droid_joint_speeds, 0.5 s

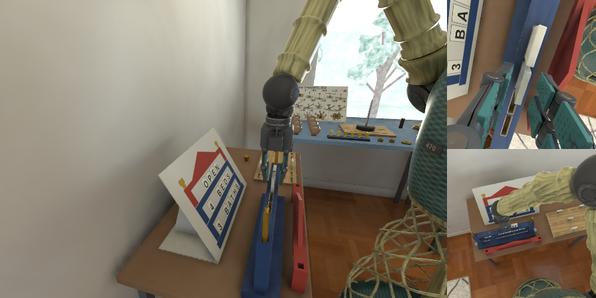R joints 146 -4 29 116 -25 -34 -34, 604 33 207, 0 -1 -100, -99 16 0, 30. Torso joints 615. Camera 670 581 515, 13 -91 -39, -99 -13 -2

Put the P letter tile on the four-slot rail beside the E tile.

[0.09, 0.21, -0.09, 0.01, -0.05, -0.15, -0.15, 0.73, 0.000]
